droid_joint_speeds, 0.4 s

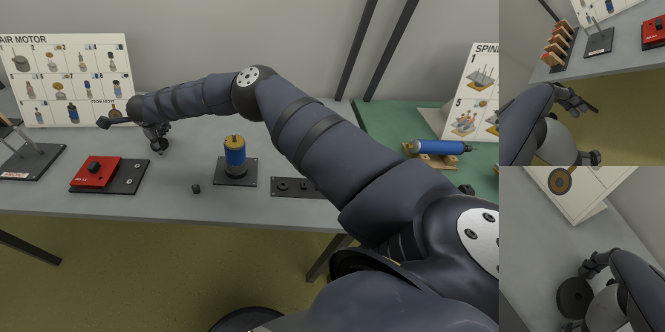R joints 91 4 -119 50 73 -52 74, 734 -55 16, -1 0 -100, 98 -21 -1, 73, tips 15 3 124, 23 91 125, 6 91 125, -10 41 66, -21 39 60. L joints 76 97 -59 120 85 -70 26, 435 431 222, 0 -1 -100, -100 0 0, 56, tips 15 -11 124, 24 -82 126, 7 -82 125, -10 -41 66, -21 -39 59. Torso joints 672. Base. Head -31 50. Camera 117 -39 529, 55 -33 -76, -52 -86 0

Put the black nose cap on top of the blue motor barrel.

[-0.01, -0.01, 0.00, -0.02, 0.00, 0.01, -0.01, 0.29, 0.000, 0.010, 0.000, 0.000, -0.015, 0.000, 0.000, -0.010, 0.000, 0.000, 0.000, 0.000, 0.000, 0.000, 0.000, 0.00, -0.01, 0.00, -0.01, 0.00, 0.00, 0.00, 0.42, 0.000, 0.000, 0.000, 0.000, 0.000, 0.000, 0.000, 0.000, 0.000, 0.000, 0.000, 0.000, 0.000, 0.000, 0.000, 0.000, 0.000, 0.000, 0.000, 0.00, 0.00]
